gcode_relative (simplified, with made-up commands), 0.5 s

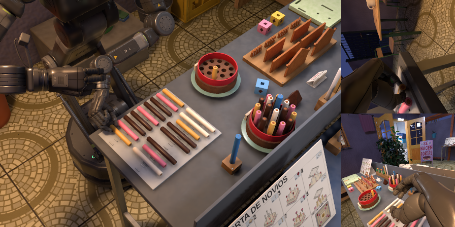R 411 -248 1157, -15 78 -61, 88 39 28, 24, tips 15 27 124, 23 66 126, 7 66 125, -10 40 66, -21 39 60. L 370 -210 823, 77 8 -64, -7 100 5, 7, tips 15 -28 124, 16 -56 125, 6 -44 73, -10 -40 65, -21 -39 58. Base. Camera 1104 -602 1932, -45 42 -79, 68 73 0

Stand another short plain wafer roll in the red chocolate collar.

T2 G91 G1 X3.3 Y6.3 Z24.7 A-1.3 B0.7 C1.0 S0.0
T2 M100 (thumb) 1.1 -2.3 -1.0
T2 M100 (index) 1.1 3.9 -1.8
T2 M100 (middle) 0.1 -0.3 -3.8
T2 M100 (ring) 0.1 -0.2 -3.8
T2 M100 (little) 0.7 -1.1 -1.3
